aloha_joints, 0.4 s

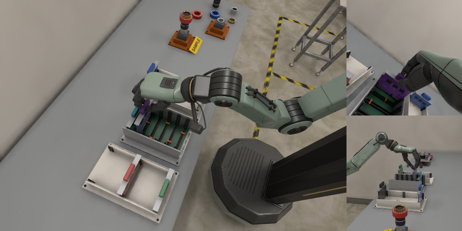R joints -35 20 109 -24 -76 20, 652 311 165, 34 3 -94, 93 14 34, 8, tips 20 43 149, 26 70 149, 5 69 150, -16 65 145. Torso joints 661. Camera 470 584 698, 15 -47 -87, -89 -46 9
[-0.612, 0.354, 1.898, -0.413, -1.334, 0.353, 0.07, 0.020, 0.043, 0.149, 0.026, 0.070, 0.149, 0.005, 0.069, 0.150, -0.016, 0.065, 0.145, 0.661]

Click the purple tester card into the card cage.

[-0.642, 0.222, 1.861, -0.549, -1.051, 0.482, 0.00, 0.020, 0.062, 0.142, 0.026, 0.060, 0.146, 0.005, 0.063, 0.147, -0.016, 0.065, 0.145, 0.661]
